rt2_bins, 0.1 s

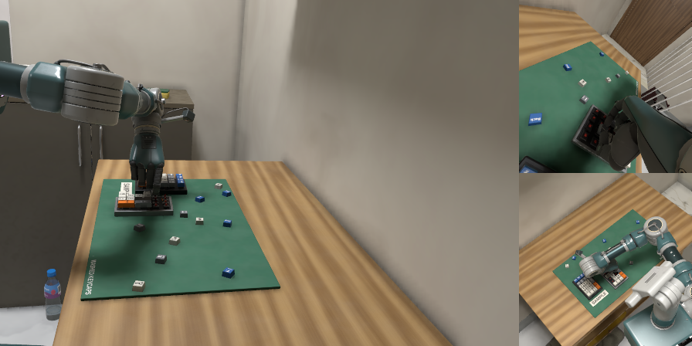R 475 -15 43, 1 0 -100, 19 -98 0, 4, tips 18 33 106, 18 60 108, 7 44 64, -10 42 58, -22 41 52. Base. Camera 634 -1065 463, 8 95 -32, 99 -5 9

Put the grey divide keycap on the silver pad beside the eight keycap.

0 128 128 125 128 128 127 254 128 128 128 128 128 128 128 128 128 128 128 128 128 128 128 128 128 128
